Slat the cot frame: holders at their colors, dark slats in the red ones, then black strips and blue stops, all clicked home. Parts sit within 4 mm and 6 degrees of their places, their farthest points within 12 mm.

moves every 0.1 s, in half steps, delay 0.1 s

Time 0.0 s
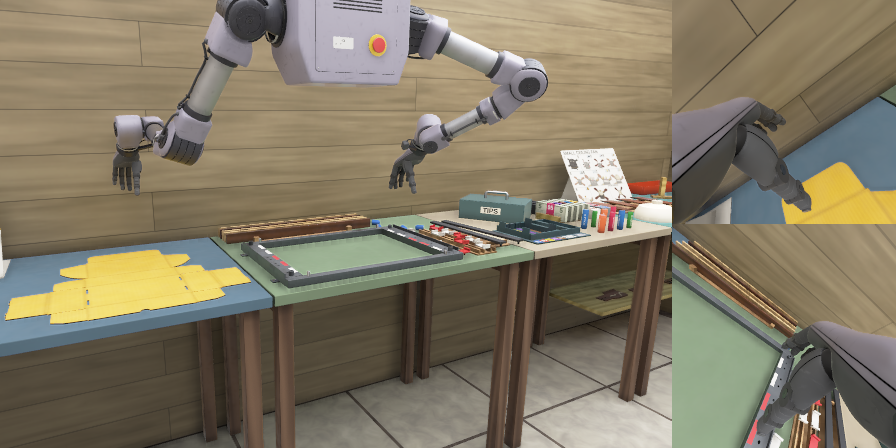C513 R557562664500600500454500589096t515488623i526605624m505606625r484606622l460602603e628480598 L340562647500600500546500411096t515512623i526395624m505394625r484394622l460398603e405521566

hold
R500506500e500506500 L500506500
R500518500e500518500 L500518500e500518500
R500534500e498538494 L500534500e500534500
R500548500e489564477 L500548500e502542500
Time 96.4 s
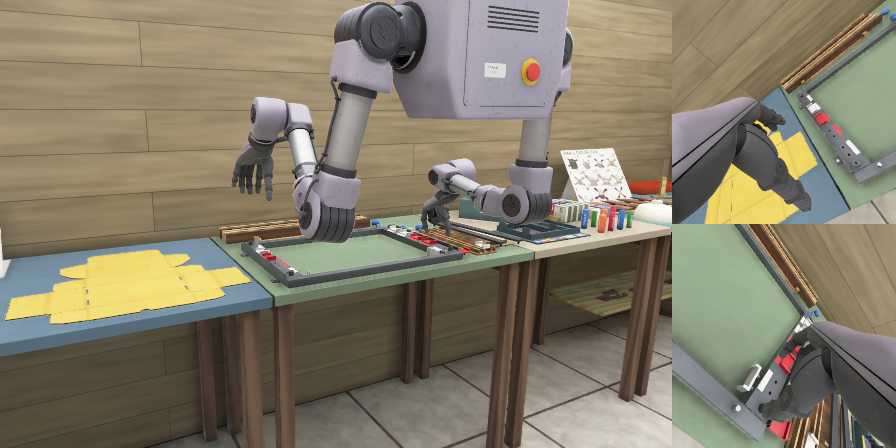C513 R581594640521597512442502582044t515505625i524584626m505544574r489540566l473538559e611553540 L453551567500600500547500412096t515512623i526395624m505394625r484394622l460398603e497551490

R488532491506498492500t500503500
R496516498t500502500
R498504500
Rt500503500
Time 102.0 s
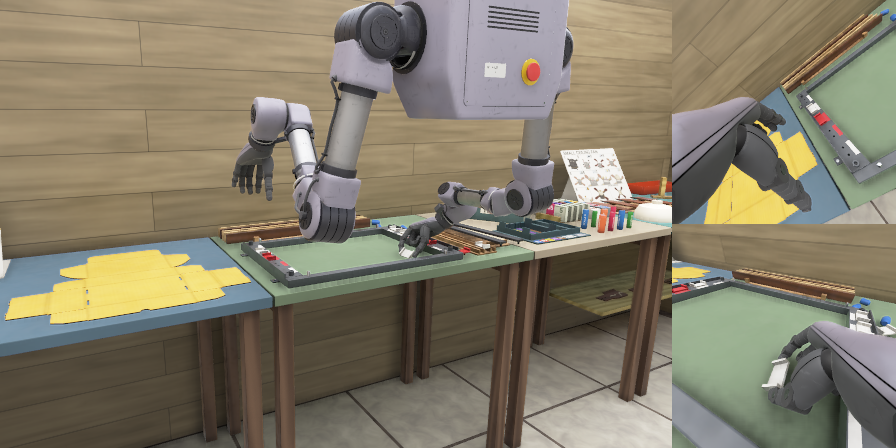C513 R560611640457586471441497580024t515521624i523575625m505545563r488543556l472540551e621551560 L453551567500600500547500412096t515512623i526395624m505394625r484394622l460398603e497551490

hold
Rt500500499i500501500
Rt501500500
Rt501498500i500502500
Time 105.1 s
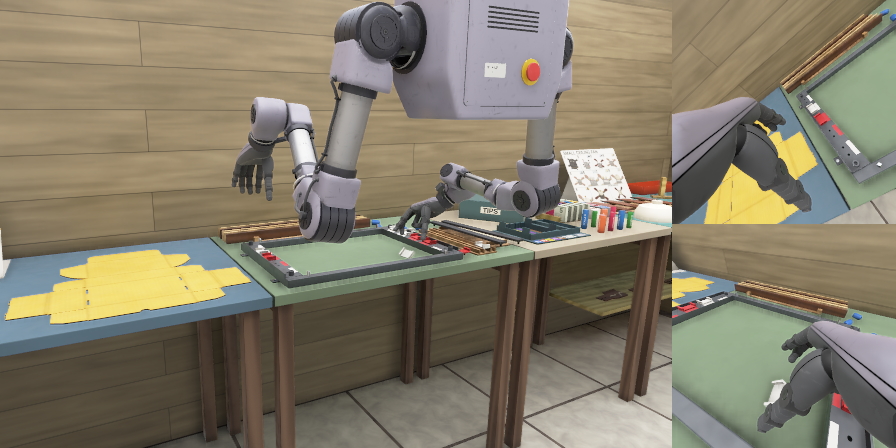C513 R560595639457586471441497580095t515489623i526604625m505595626r489540566l473538560e625551559 L453551567500600500547500412096t515512623i526395624m505394625r484394622l460398603e497551490

hold
hold
hold
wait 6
R504498502502500494500t500507501i499495501m500496500
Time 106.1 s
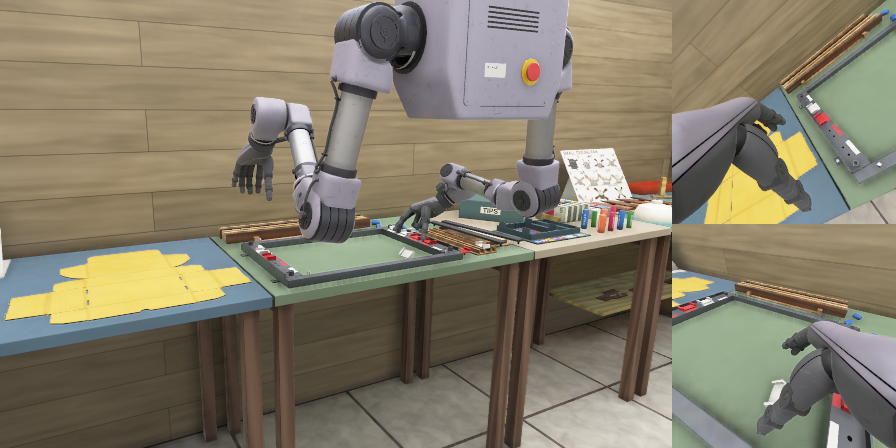C513 R560595639457586471441497580096t515488623i526605624m505606625r489540566l473538560e625551558 L453551567500600500547500412096t515512623i526395624m505394625r484394622l460398603e497551490

R508496504507500488500t500510501i499491501m500493500
R512496509511500481500t500512501i499489501m500490501
R517496513516500471500t500511500i499490500m500489500
R521496515520500467500t500511500i499490500m500489500
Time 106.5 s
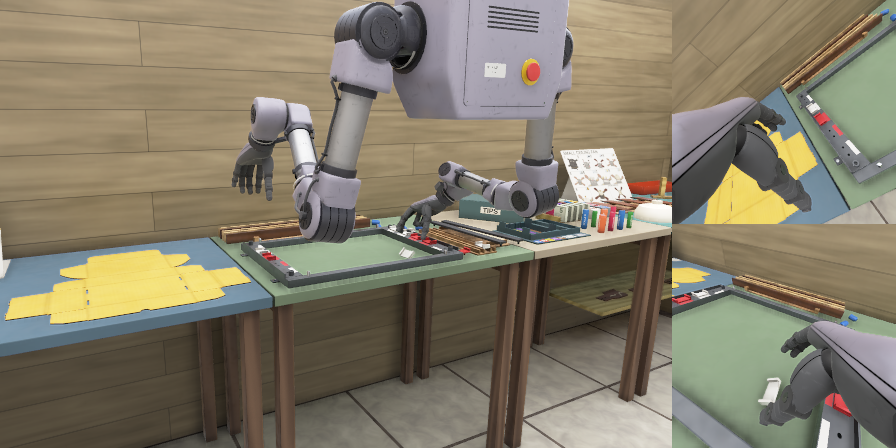C513 R562595641464590475440499580084t515498624i525596626m505599625r489540566l473538560e623551558 L453551567500600500547500412096t515512623i526395624m505394625r484394622l460398603e497551490

R521496515520500467500t500511500i499490500m500489500
R523498513520500465500t500507500i499491500m500490500
R521498513520502465500t500505500i500496500m500495500
R519498513520500467500i500497500m500495500
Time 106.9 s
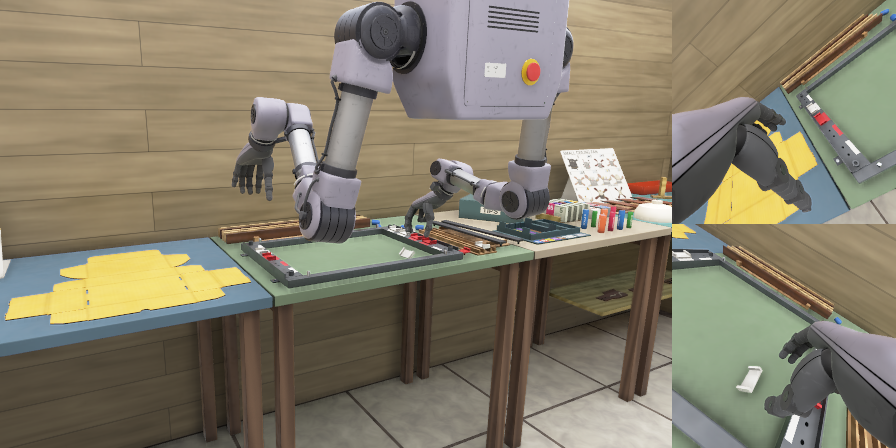C513 R568594644487599489441502580058t515511624i524583626m505585625r489540566l473538560e616552555 L453551567500600500547500412096t515512623i526395624m505394625r484394622l460398603e497551490

R521500513518500467500t500509499i500496499m500496499l500500499
R521500515520500465500t500499500i500499500m500499500l500499500
R521500515520500465500t500498500m500499500
R519502515520500465500
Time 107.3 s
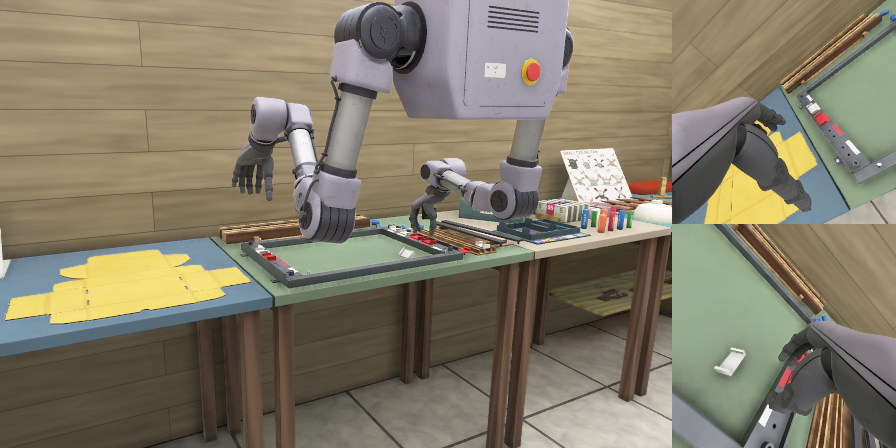C513 R573594648511599502442505581048t515517624i523579625m505580625r489540566l473538559e608552552 L453551567500600500547500412096t515512623i526395624m505394625r484394622l460398603e497551490

R521502515520500467500t500499500
R521502513520500467500
R523502513520500465500
R521504515520500467500
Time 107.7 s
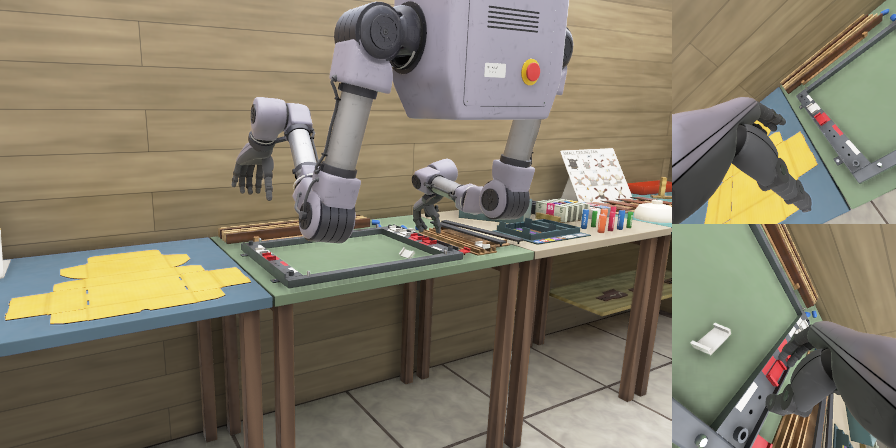C513 R579594651535592516443507582052t515513624i524581626m505580625r489540566l473537560e602552549 L453551567500600500547500412096t515512623i526395624m505394625r484394622l460398603e497551490

R519504515518500469500
R517504511513500475500m500501500
R512502507511500483500
hold
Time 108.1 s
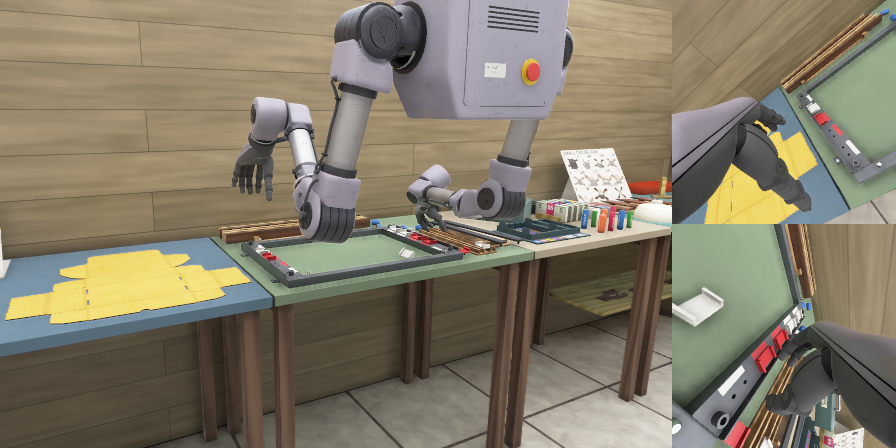C513 R584594655554580527445509583052t515513624i524581626m505580625r489540566l473537560e600552548 L453551567500600500547500412096t515512623i526395624m505394625r484394622l460398603e497551490

hold
hold
B499501501
B494501511
B486502527
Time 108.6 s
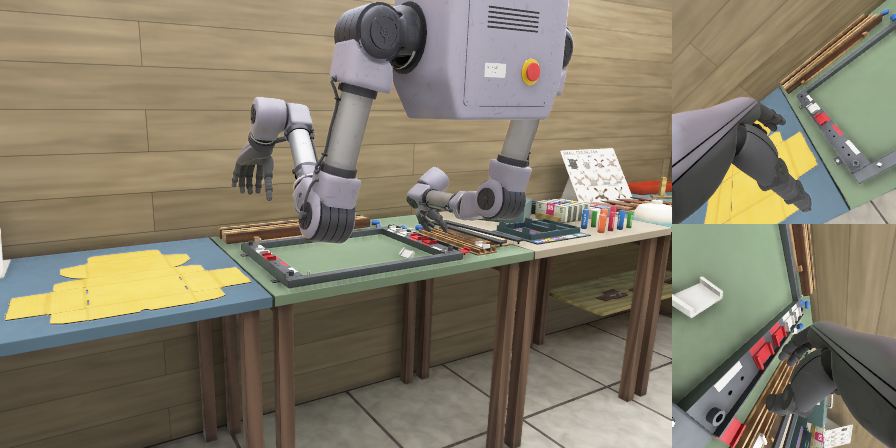C513 R585594655557577529445509583053t515513624i524581626m505581625r489540566l473537560e599552547 L453551567500600500547500412096t515512623i526395624m505394625r484394622l460398603e497551490

B476502546
R500502496 B469503557
B466502562
B468502558
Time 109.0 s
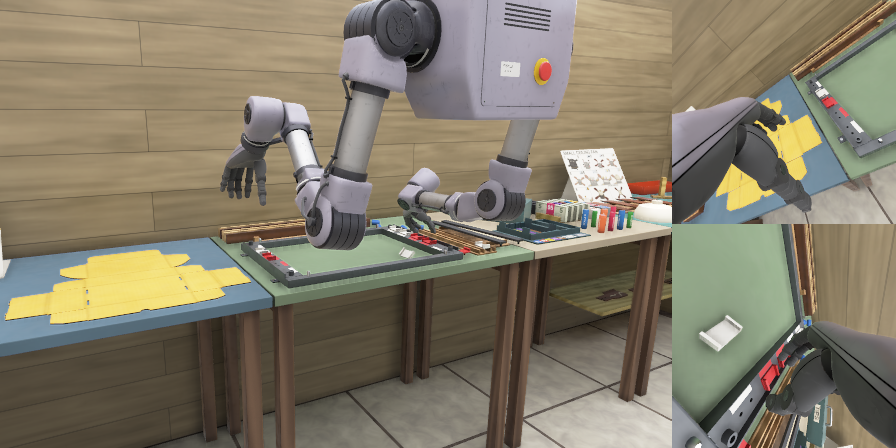C513 R570594648553577535436509576053t515513624i524581626m505581625r489540566l473537560e598552542 L450551545500600500557500418096t515512623i526395624m505394625r484394622l460398603e503551473

Rl500501500 B474502549
R500500502500500500500 B484502531
hold
hold
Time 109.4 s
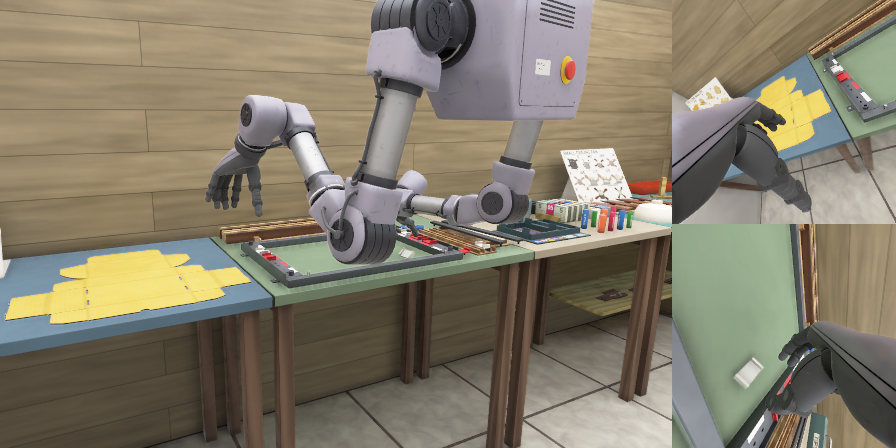C513 R555594636548577542426510567053t515513624i524581626m505581625r489540566l473538560e597552536 L451551517500600500568500426096t515512623i526395624m505394625r484394622l460398603e513551454

hold
hold
hold
hold
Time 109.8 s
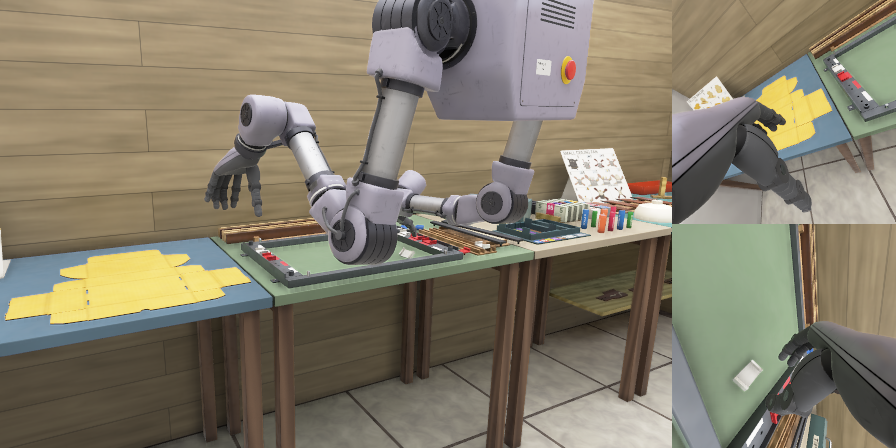C513 R555594636548577542426509567053t515513624i524581626m505581625r489540566l473538560e597552536 L451551518500600500568500426096t515512623i526395624m505394625r484394622l460398603e513551454

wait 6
R502500500
hold
hold
hold
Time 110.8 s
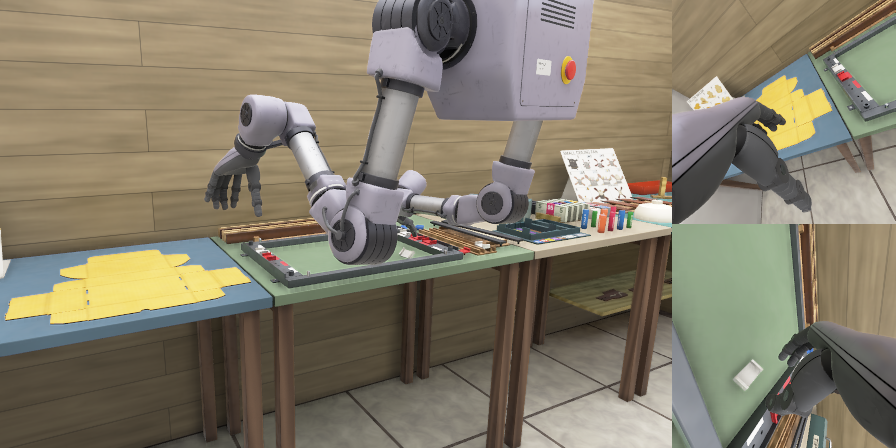C513 R555594636548577542426509567053t515513624i524581626m505581625r489540566l473538560e597552536 L451551518500600500568500426096t515512623i526395624m505394625r484394622l460398603e513551454

R500510502
R502522502
R506538504
R508548504498502500500
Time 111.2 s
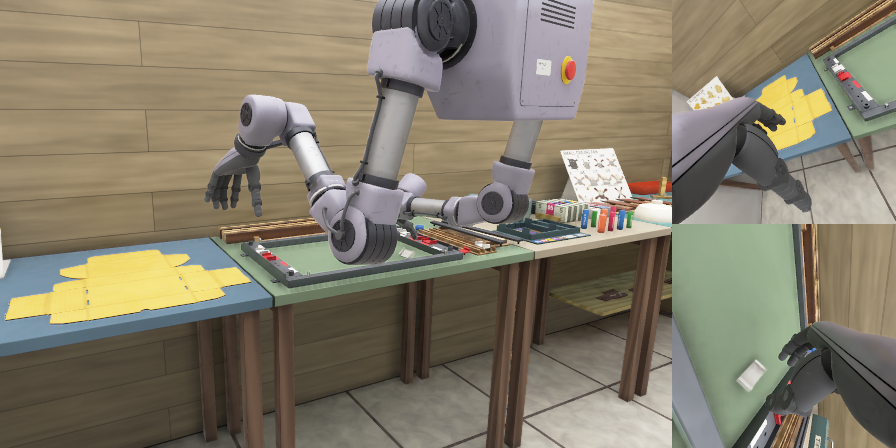C513 R556597637548577542426509567053t515513624i524581626m505581625r489540566l473538560e598552537 L451551518500600500568500426096t515512623i526395624m505394625r484394622l460398603e513551454

R510552507
R510548507500500502500
R508536504
R506524502
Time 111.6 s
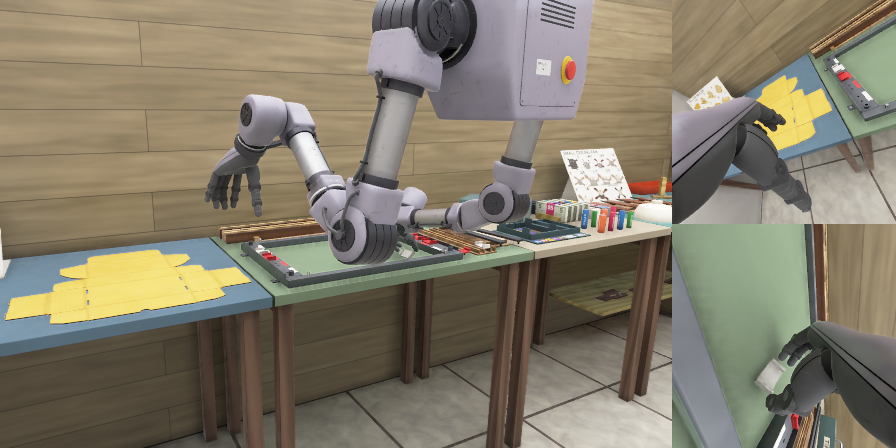C513 R558608638548577541427509567053t515513624i524581626m505581625r489540566l473538560e599552539 L451551518500600500568500426096t515512623i526395624m505394625r484394622l460398603e513551454

R502510502
hold
hold
Rt500502500i500498500m500498500
Rt500505500i500495500m500495500
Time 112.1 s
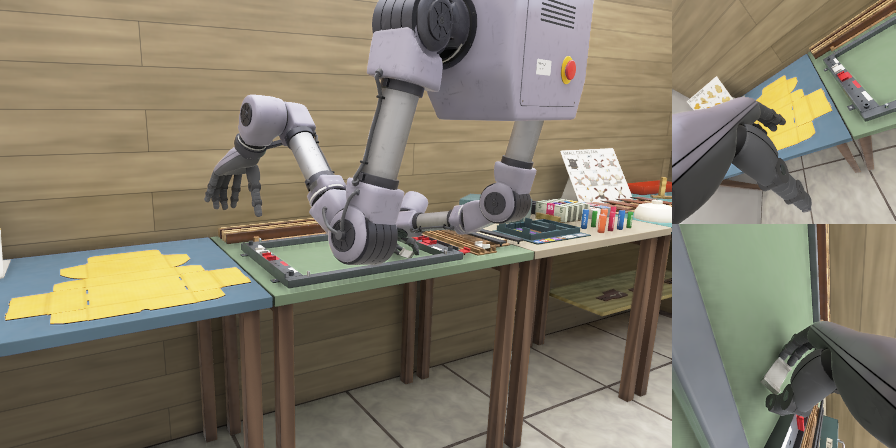C513 R558610638548577542426509567053t515513624i524581626m505581625r489540566l473538560e600552540 L451551518500600500568500426096t515512623i526395624m505394625r484394622l460398603e513551454

hold
Rt500504500i499495500m500495500
Rt500499500i500499500m500495500
Rm500495500
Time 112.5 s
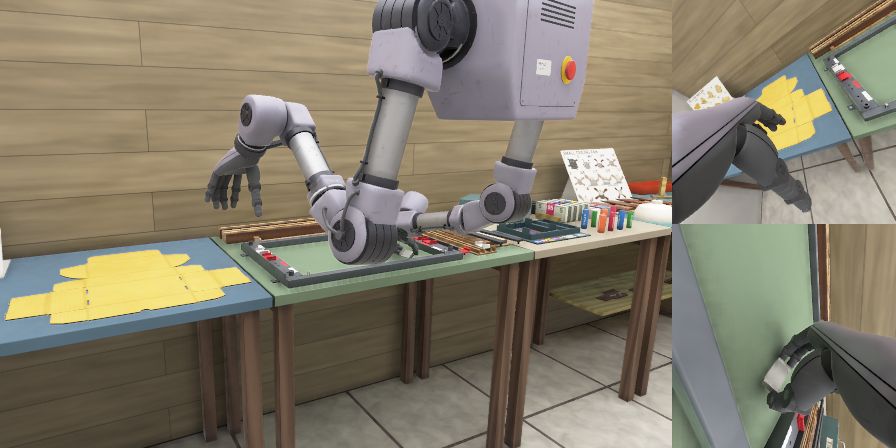C513 R558610638548577542426509567045t515516624i523577626m505575625r489540566l473538560e600552540 L451551518500600500568500426096t515512623i526395624m505394625r484394622l460398603e513551454

Rt500501500i500498499m500501500
Rt501516498i499492499m500495499r500500499l500500499
Rt502531493i499485497m500489496r500500497l500500497
Rt504539487i498480495m500482493
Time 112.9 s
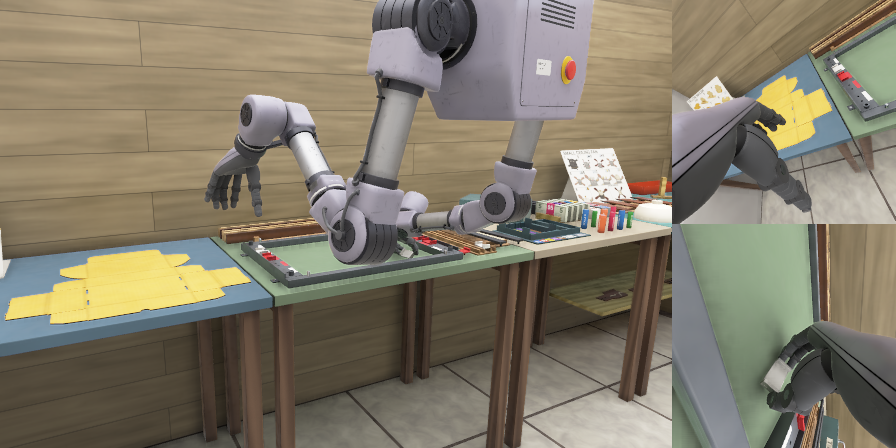C513 R558610638548577541426509567042t515517624i523576625m505573625r489540565l473538559e600552540 L451551518500600500568500426096t515512623i526395624m505394625r484394622l460398603e513551454

R500498500t504537488r500500497l500500498
R500490500t505538487i498479495m500481493r500500497l500500498
R502476502l500500498
R516454507494502508500r500500497l500500498
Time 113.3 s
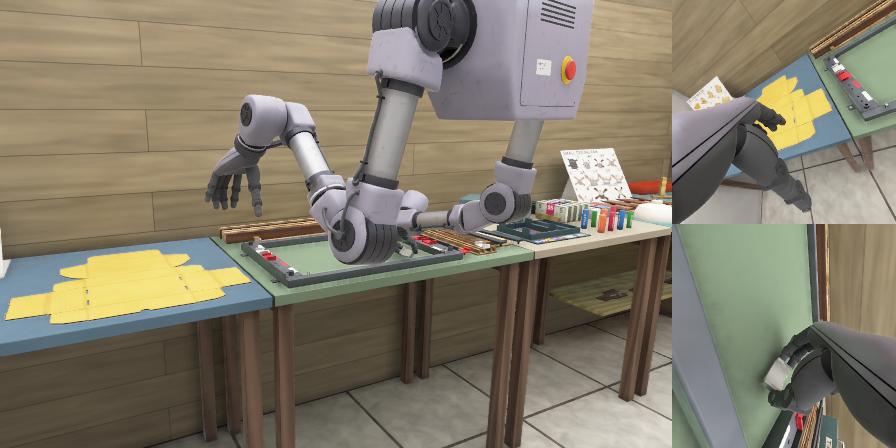C513 R558608638548578541427509567040t514519624i523575625m505573625r489541561l473538556e600552540 L451551518500600500568500426096t515512623i526395624m505394625r484394622l460398603e513551454

R531440512489506515500
R547448518485508523500r500501497l500501498
R557468521480508529500
R563482523478510531500
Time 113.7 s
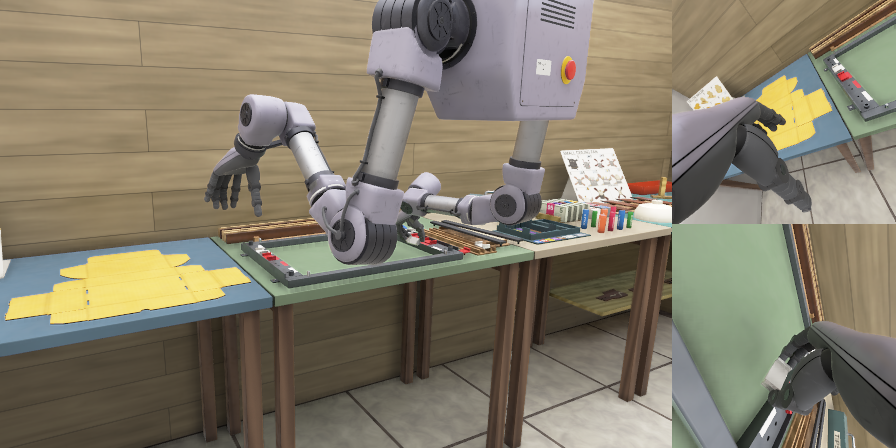C513 R565598641538586533428506569040t514519624i523575625m505573625r488541558l473539553e607553542 L451551518500600500568500426096t515512623i526395624m505394625r484394622l460398603e513551454

R563492523478510531500r500501499l500501498
R561498523478510531500
R563502521480510533500
R563506521480510533500
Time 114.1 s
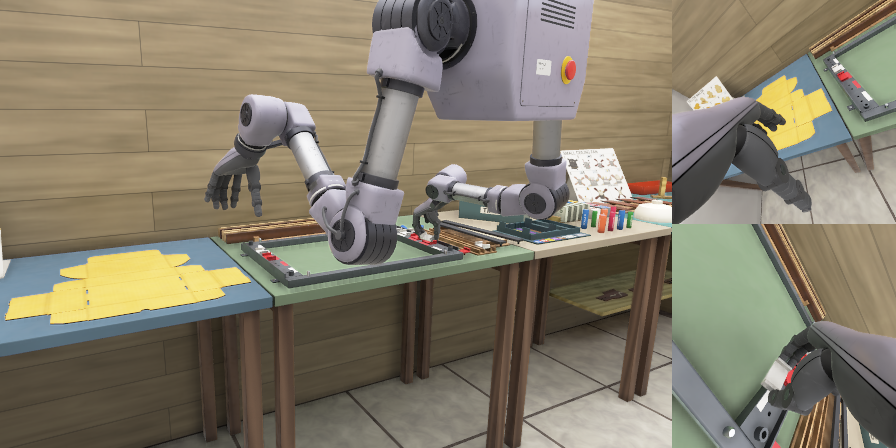C513 R577597645519597516432501574040t514519624i523575625m505573625r488542556l472540551e627550551 L451551518500600500568500426096t515512623i526395624m505394625r484394622l460398603e513551454

R559510519480508529500
R545512516483506523500
R529512512489506515500
R516508505493504510500
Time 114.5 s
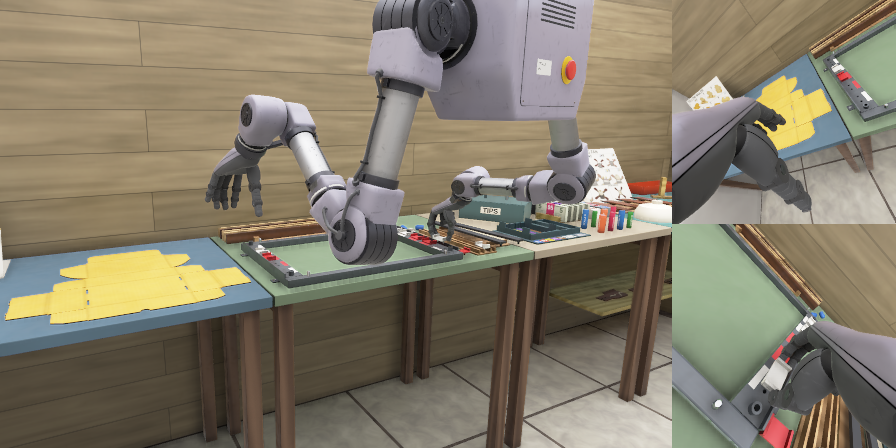C513 R588599648501600503437498577040t514519624i523575625m505573625r488542556l472540551e647542560 L451551518500600500568500426096t515512623i526395624m505394625r484394622l460398603e513551454

hold
hold
hold
hold
hold
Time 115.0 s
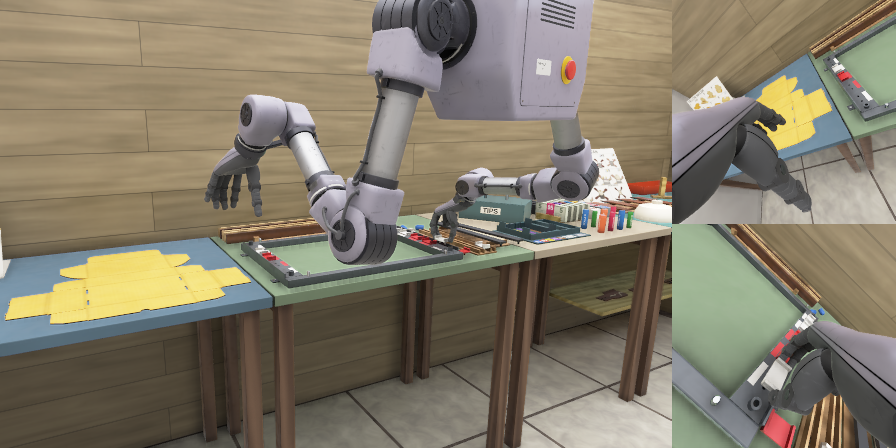C513 R589600648498600502438498578040t514519624i523575625m505573625r488542556l472540551e650540562 L451551518500600500568500426096t515512623i526395624m505394625r484394622l460398603e513551454

hold
R500506502498502502500
R502512502496504504500
R502518502494506504500
R502522502494506504500
R500522500
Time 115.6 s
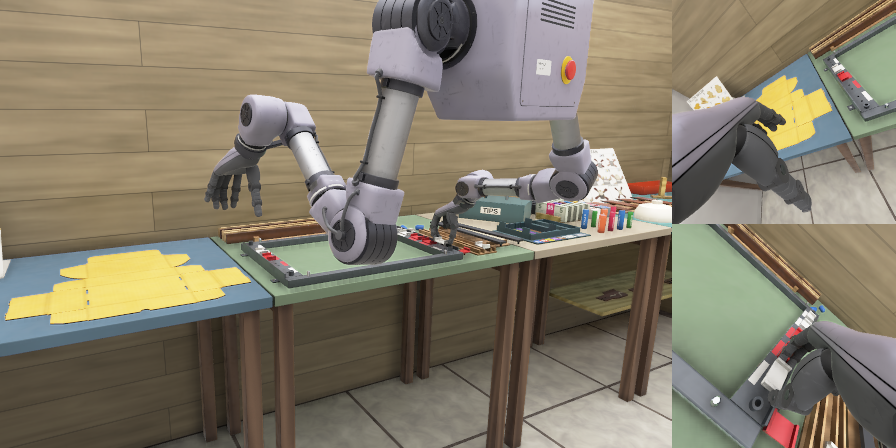C513 R589602649497600500439498579040t514519624i523575625m505573625r488542556l472540551e649541562 L451551518500600500568500426096t515512623i526395624m505394625r484394622l460398603e513551454

R500518500
R500518498
R500518496t506539487m500482494r500501499
hold
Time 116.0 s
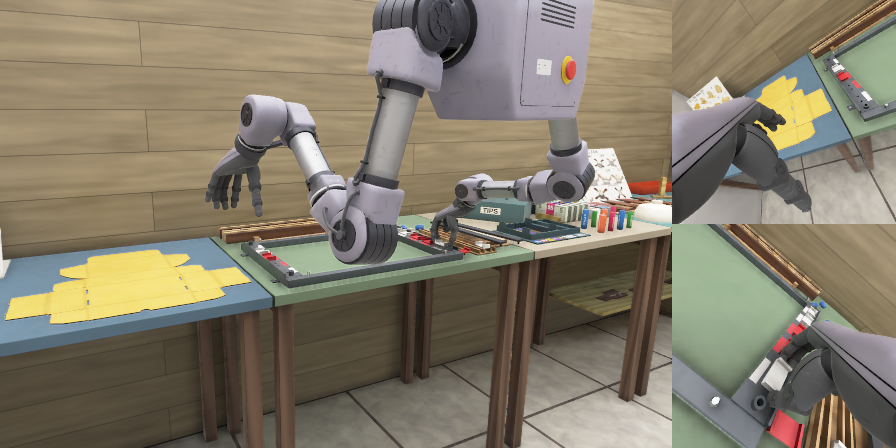C513 R589605649495600498441499581040t514518624i523574625m505572624r488542556l472540551e647541562 L451551518500600500568500426096t515512623i526395624m505394625r484394622l460398603e513551454

hold
R498506498500500500500t504531492i499485497m500487496
R500502500t501511498i500495499m500496499
Rt499500500i500501500m500501500
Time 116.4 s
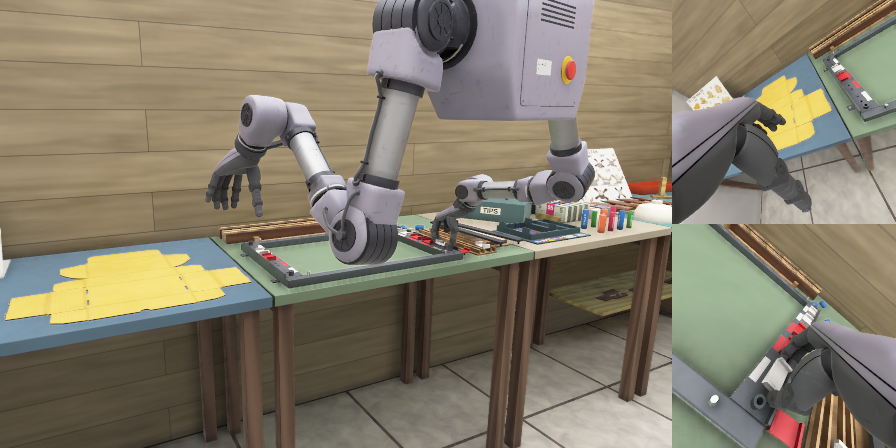C513 R590605649495600498441499581040t516517624i523574625m505571624r488543555l472540551e647541562 L451551518500600500568500426096t515512623i526395624m505394625r484394622l460398603e513551454

Rt499500500
Rt499500500i500501500m500501500
R500500500t500501500i500501500m500501500
R500486500t500498500i500503500m500503500
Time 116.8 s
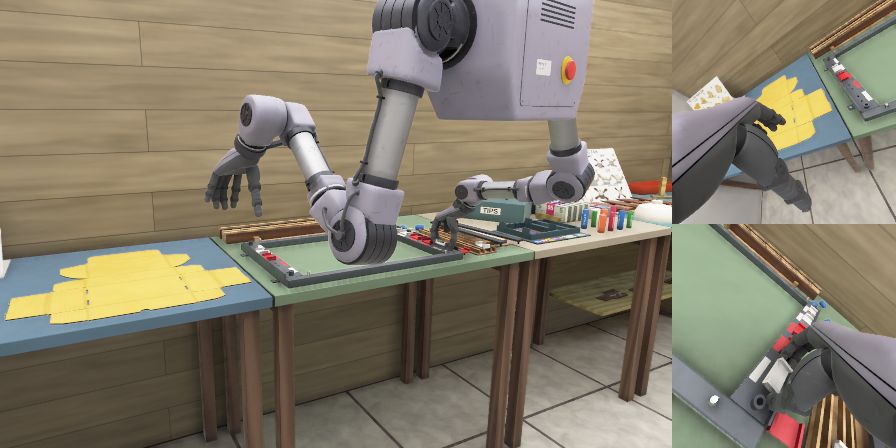C513 R590605649495600498441499581045t515514624i523575625m505573625r488543555l472540551e647541563 L451551518500600500568500426096t515512623i526395624m505394625r484394622l460398603e513551454

R500472498t500495499i501507500m500508500r500498503l500499502
R502472492500500498500t500496499r500499505l500499504
R505480484498500494500t500499500i500503500m500504500r500499505l501498505
R510492470497500490500t500502500i500499500r500499506l500499505
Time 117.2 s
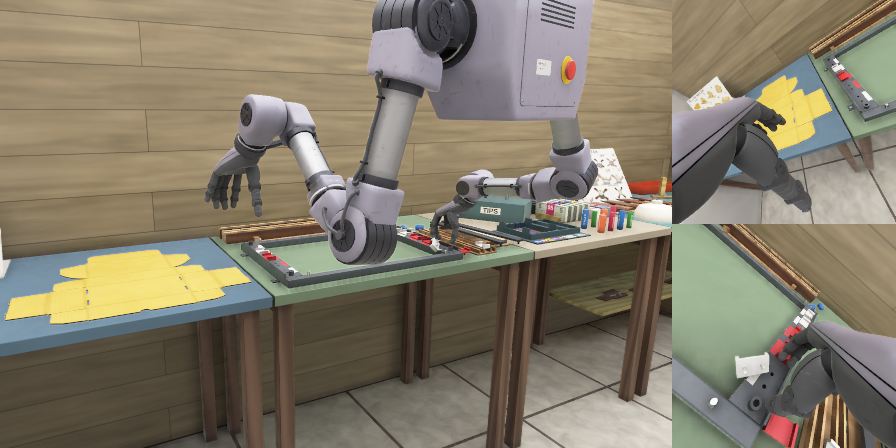C513 R590601649496600498441499581055t515511624i524582625m505580625r488542558l473539553e650540563 L451551518500600500568500426096t515512623i526395624m505394625r484394622l460398603e513551454

R512500461495500488500r500499505l500499504
R510516466495500490500t500502500r500499504
R505524480
R503528490r500499501l500500501
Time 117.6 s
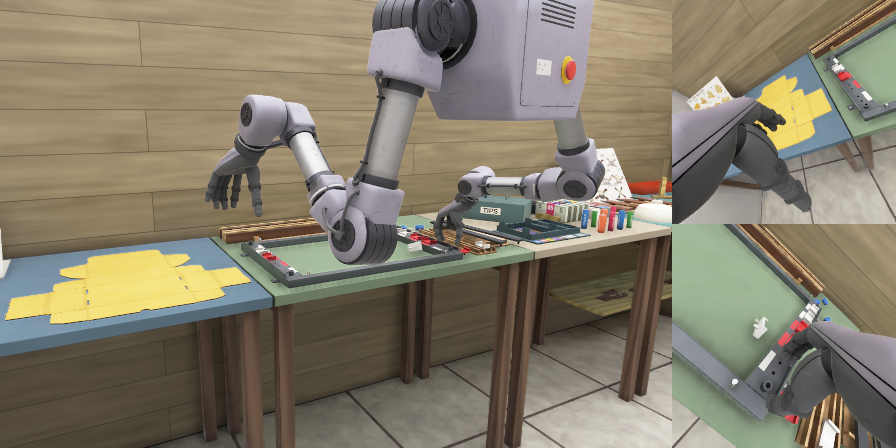C513 R592601642503600495441506581053t515513624i524581625m505581625r489541565l473537559e652540559 L451551518500600500568500426096t515512623i526395624m505394625r484394622l460398603e513551454

R502528492
R500526494
R500526494
R505530490m500501501
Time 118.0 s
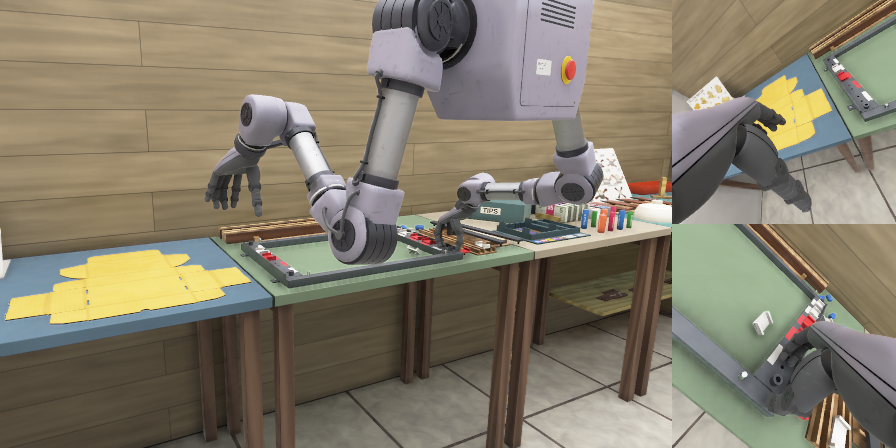C513 R592606641503600496441505581051t515513624i523579625m505580624r489540566l473537560e650542557 L451551518500600500568500426096t515512623i526395624m505394625r484394622l460398603e513551454

R507532486496500496500
Ri500505502m500503502
Ri501506502m500504502
Ri501507502
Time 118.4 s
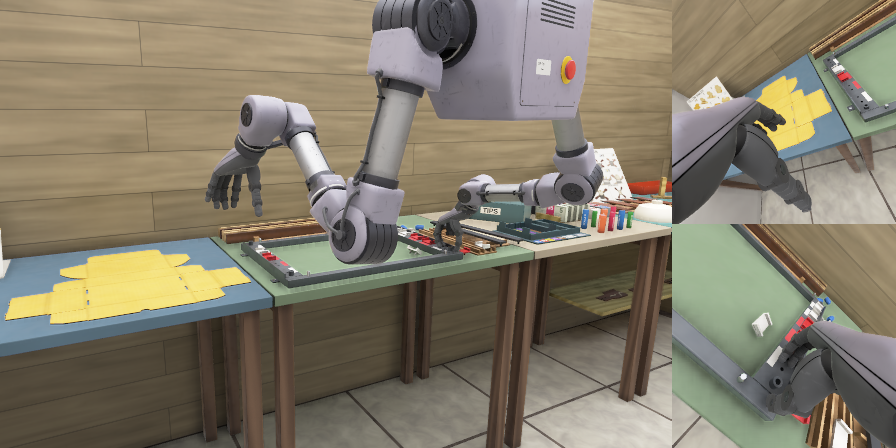C513 R592606641502600498441503581049t515513624i523576624m505578624r489540566l473537560e650542556 L451551518500600500568500426096t515512623i526395624m505394625r484394622l460398603e513551454

Ri501508502m500505502
Ri501509502m500506502
R507524488
R507516490i501510502m500506502
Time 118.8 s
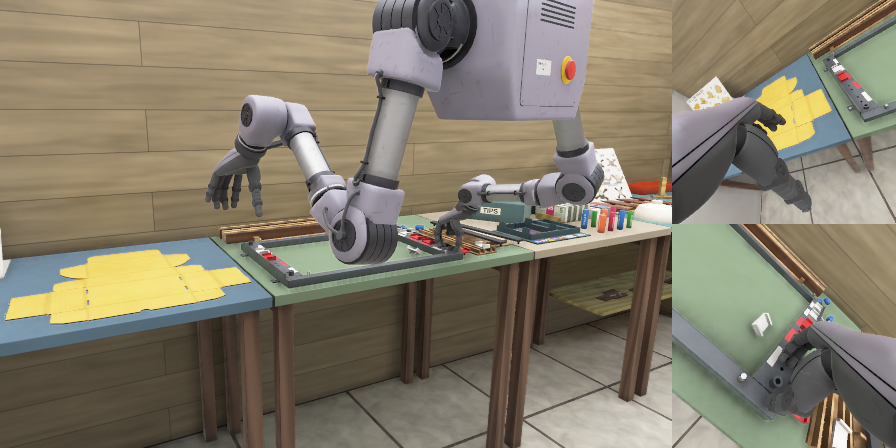C513 R592606641502600498441502581049t515513624i523577625m505579625r489540566l473537560e650542556 L451551518500600500568500426096t515512623i526395624m505394625r484394622l460398603e513551454

R504500494i501510501m500506502
R502480500i501510501
R493458514
R485442525i500496499m500498499
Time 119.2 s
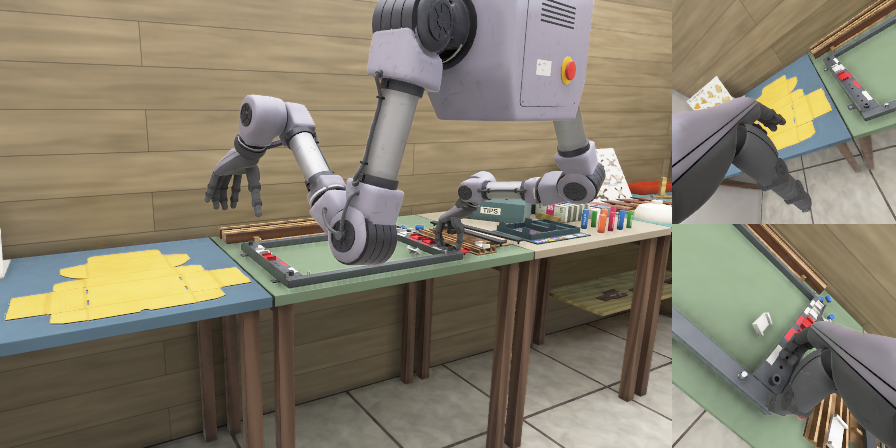C513 R592603641504600495441506581058t515513624i524587626m505585627r489540566l473537560e651541557 L451551518500600500568500426096t515512623i526395624m505394625r484394622l460398603e513551454

R483448525i499493499m500496499
R485462519
R491482510m500498499
Ri500499500
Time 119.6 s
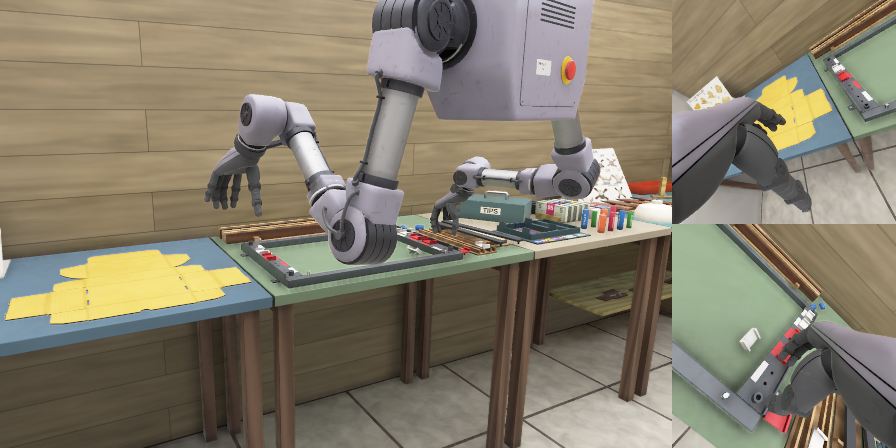C513 R590594645504600495441507581053t515513624i524582626m505581626r489540566l473537560e651539563 L451551518500600500568500426096t515512623i526395624m505394625r484394622l460398603e513551454

R500500500
hold
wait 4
R488494503498500506500
R472490507493502514500
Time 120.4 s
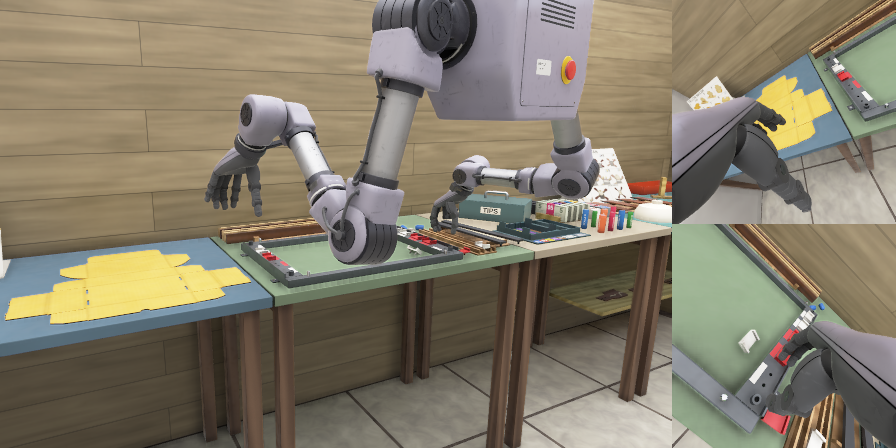C513 R589593645504600495441507581052t515513624i524581626m505581625r489540566l473537560e651539563 L451551518500600500568500426096t515512623i526395624m505394625r484394622l460398603e513551454

R449490513489504523500
R433498515486506531500
R425520516486506533500
R431542514486506531500
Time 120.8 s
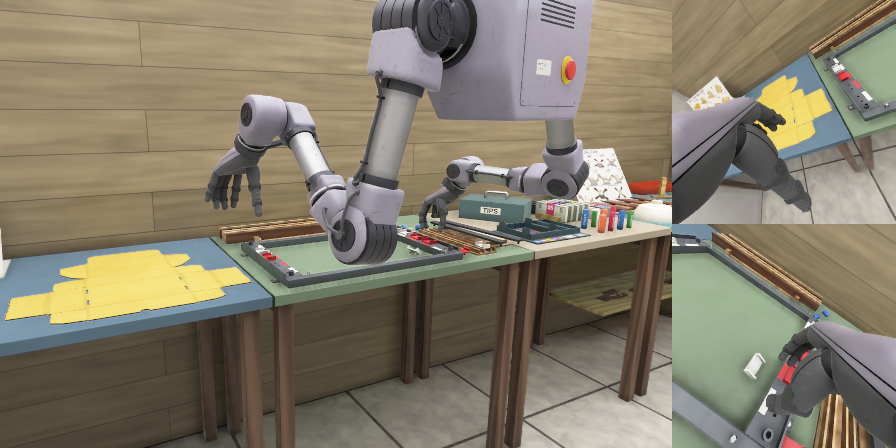C513 R577592648486598487443503582052t515513624i524581626m505581625r489540566l473537560e646540567 L451551518500600500568500426096t515512623i526395624m505394625r484394622l460398603e513551454

R451550509491504524500
R474542505495504514500
R492526502
hold
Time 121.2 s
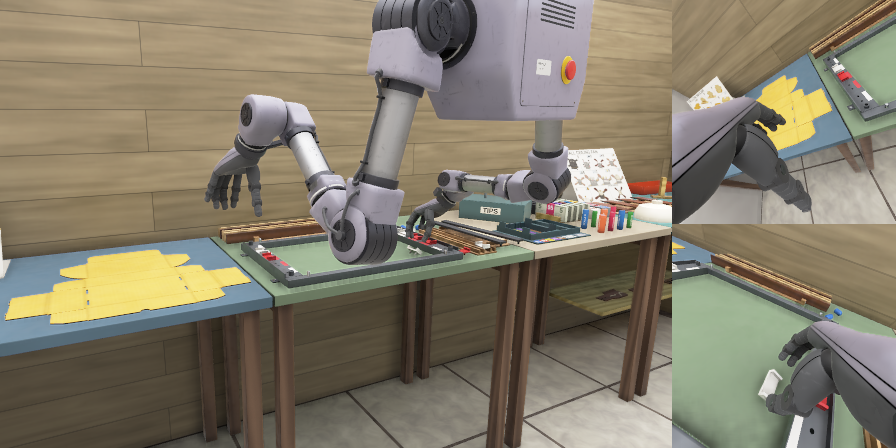C513 R568600649472594481445500583052t515513624i524581626m505581625r489540566l473537560e635543568 L451551518500600500568500426096t515512623i526395624m505394625r484394622l460398603e513551454

R500502500
hold
hold
hold
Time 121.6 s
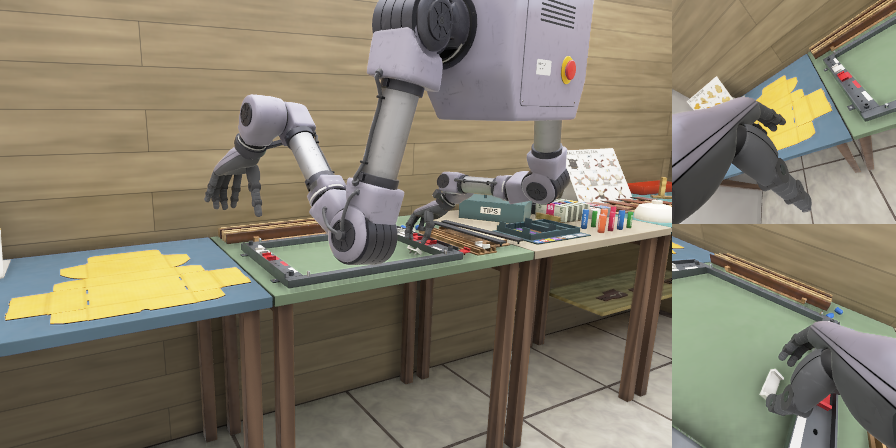C513 R567602649471594482445500584052t515513624i524581626m505581625r489540566l473537560e634544568 L451551518500600500568500426096t515512623i526395624m505394625r484394622l460398603e513551454

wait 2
R500508500500498500500
R498520498
R496532496500498502500
R494540496
R496532498
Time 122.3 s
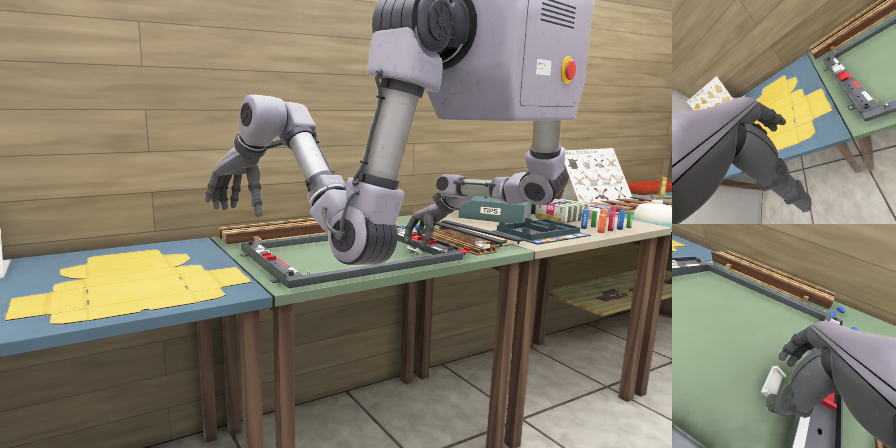C513 R567605649471594481444500583052t515513624i524581626m505581625r489540566l473537560e633544568 L451551518500600500568500426096t515512623i526395624m505394625r484394622l460398603e513551454

R496520498
R500510500
R500504500
hold
